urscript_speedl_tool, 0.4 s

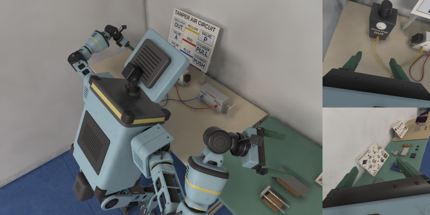R 337 610 401, 96 26 -12, -17 20 -97, 110. L -270 892 1549, 45 82 35, 61 0 -79, 80. Base. Camera 1065, -3 70 71, 100 4 0

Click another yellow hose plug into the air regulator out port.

halt
